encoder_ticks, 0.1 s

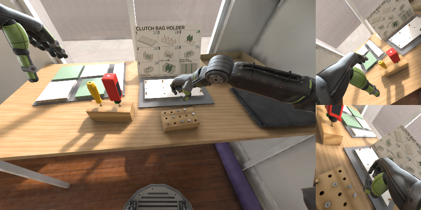R joints 92 47 -86 114 71 -59 35, 491 -92 89, 6 5 -100, 79 61 8, 8, tips 18 30 107, 18 64 108, 6 43 74, -10 40 65, -22 40 58. L joints 140 67 -93 116 98 -96 49, 382 280 306, 0 0 -100, -100 0 0, 96, tips 15 12 123, 21 -106 124, 4 -106 125, -13 -107 122, -28 -104 102. Torso joints 287. Base. Head 0 47. Camera 101 1 455, 68 0 -73, 0 -100 0
3092,2582,1068,3340,2855,1381,2442,8,18,30,107,18,64,108,6,43,74,-10,40,65,-22,40,58,3638,2809,992,3368,3169,958,2611,96,15,12,123,21,-106,124,4,-106,125,-13,-107,122,-28,-104,102,287,0,0,2048,2049,2585

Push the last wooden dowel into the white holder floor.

3090,2579,1075,3445,2808,1340,2544,8,18,30,106,18,63,108,6,44,75,-10,40,65,-22,40,58,3637,2809,992,3368,3168,958,2611,96,15,12,123,21,-106,124,4,-106,125,-13,-107,122,-28,-104,102,287,0,0,2048,2047,2584
